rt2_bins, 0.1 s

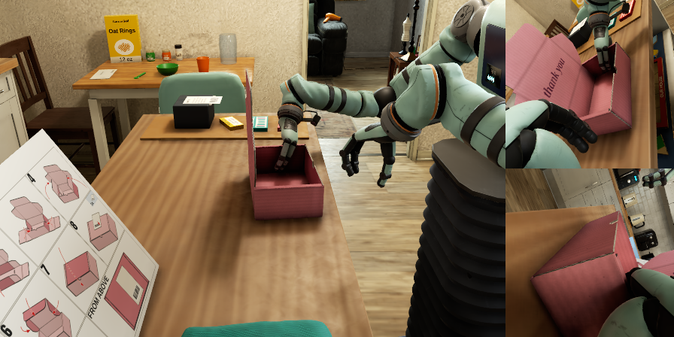R 533 -119 882, 37 18 -91, -6 98 17, 25, tips 12 21 104, 15 58 105, 4 59 106. L 391 199 1008, 4 -4 -100, -68 73 -5, 44, tips 13 -11 104, 18 -68 105, 3 -68 105. Base. Camera 565 925 1363, 3 -90 -42, -100 -2 -2

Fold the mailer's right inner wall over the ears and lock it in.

0 128 128 136 127 131 128 166 128 129 128 128 128 128 128 127 127 128 128 128 128 128 128 115 128 128 128 128 128 128 128 128 128 128 128 128
